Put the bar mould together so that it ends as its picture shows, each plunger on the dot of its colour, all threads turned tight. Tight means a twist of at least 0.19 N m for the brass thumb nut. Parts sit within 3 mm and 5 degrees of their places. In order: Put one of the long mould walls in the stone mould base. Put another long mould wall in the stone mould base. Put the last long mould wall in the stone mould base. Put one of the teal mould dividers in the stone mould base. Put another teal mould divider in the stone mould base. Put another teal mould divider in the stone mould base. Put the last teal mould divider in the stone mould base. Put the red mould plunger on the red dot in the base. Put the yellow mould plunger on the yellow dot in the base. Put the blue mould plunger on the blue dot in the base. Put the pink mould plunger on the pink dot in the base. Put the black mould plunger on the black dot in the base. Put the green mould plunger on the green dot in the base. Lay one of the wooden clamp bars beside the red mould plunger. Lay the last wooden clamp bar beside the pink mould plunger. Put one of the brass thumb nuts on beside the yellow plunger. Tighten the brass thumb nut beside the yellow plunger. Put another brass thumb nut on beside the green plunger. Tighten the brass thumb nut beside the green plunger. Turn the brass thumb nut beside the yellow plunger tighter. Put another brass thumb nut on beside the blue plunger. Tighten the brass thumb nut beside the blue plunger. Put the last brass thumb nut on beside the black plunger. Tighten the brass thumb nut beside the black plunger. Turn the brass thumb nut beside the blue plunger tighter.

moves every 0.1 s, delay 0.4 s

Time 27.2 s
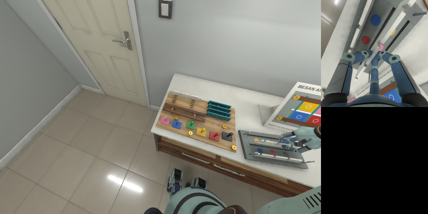C557 R661646286495600501515500599002t500486646i505504646m494504644e604532254 E519558

hold
hold
hold
hold
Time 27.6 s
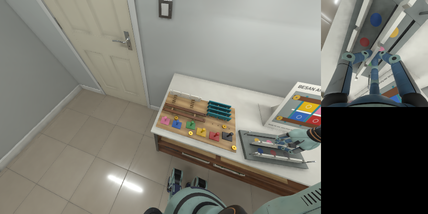C557 R661649286495600501515500599002t500486646i505504646m494504644e604533254 E519558

R499500501
hold
hold
R500499500
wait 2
R500501500500499500500
R500503500499499500500
R499504501498500500500
R499503501498500500500
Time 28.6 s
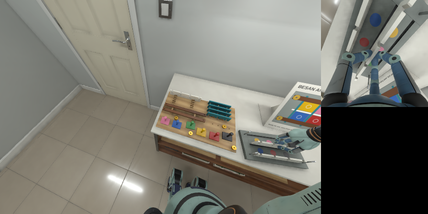C557 R661649286495600501515500599002t500486646i505504646m494504644e604533254 E519558

R499503500
R500502500
R501502501
R501502501
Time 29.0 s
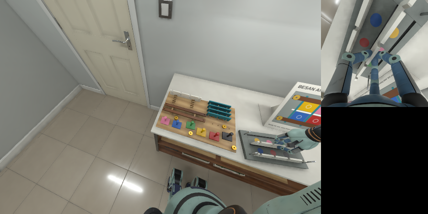C557 R661650286495600499514502599002t500486646i505504646m494504644e604534255 E519558

R502502500
R502502499
R501503499500500498500t500522487
R499505500500500497500
